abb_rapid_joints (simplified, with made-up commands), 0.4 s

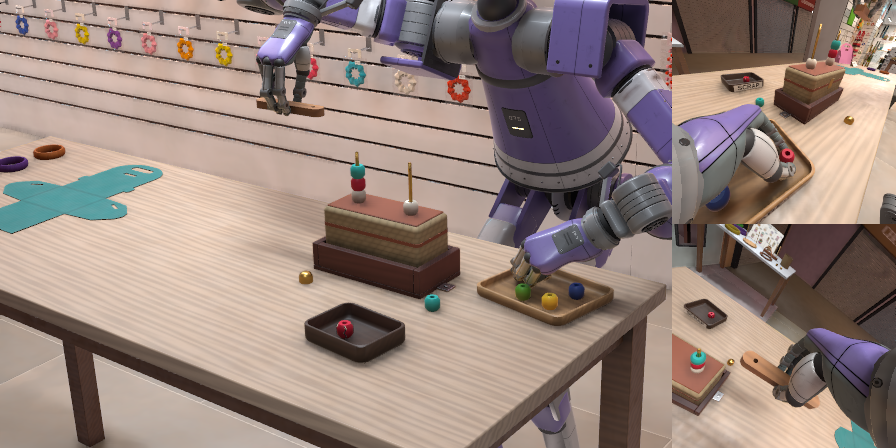R joints 148 46 -90 111 79 -85 66, 540 -131 254, 0 0 -100, 100 0 0, 17, tips 15 31 124, 23 63 125, 6 63 125, -10 43 56. L joints 44 50 1 95 99 -83 -10, 455 271 20, -32 -56 -76, -87 50 0, 9, tips 15 -29 124, 15 -64 126, 7 -43 74, -10 -40 65. Torso joints 326. Base. Camera 1856 1077 736, -71 -60 -36, -63 77 -5
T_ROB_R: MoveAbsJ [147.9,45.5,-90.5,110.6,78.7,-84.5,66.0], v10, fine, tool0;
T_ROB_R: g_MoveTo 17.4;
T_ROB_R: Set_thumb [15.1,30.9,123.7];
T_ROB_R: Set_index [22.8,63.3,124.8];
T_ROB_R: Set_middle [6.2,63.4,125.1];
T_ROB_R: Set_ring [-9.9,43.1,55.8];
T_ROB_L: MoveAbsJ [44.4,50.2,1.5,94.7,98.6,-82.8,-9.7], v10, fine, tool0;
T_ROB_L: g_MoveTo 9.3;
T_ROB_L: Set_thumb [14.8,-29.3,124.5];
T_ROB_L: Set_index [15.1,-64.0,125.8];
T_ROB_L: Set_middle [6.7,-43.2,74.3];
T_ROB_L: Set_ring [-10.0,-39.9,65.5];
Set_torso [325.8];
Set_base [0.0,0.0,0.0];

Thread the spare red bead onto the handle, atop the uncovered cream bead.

T_ROB_R: g_MoveTo 2.9;
T_ROB_R: Set_thumb [16.9,49.1,117.6];
T_ROB_R: Set_index [22.2,54.1,121.9];
T_ROB_R: Set_middle [5.5,54.7,121.4];
T_ROB_R: Set_ring [-9.9,42.7,56.2];
T_ROB_L: g_MoveTo 0.0;
T_ROB_L: Set_thumb [16.0,-39.9,121.1];
T_ROB_L: Set_index [16.5,-54.9,122.1];
T_ROB_L: Set_middle [6.6,-43.4,70.1];
T_ROB_L: Set_ring [-10.0,-40.0,61.2];
Set_base [-0.1,0.1,0.0];
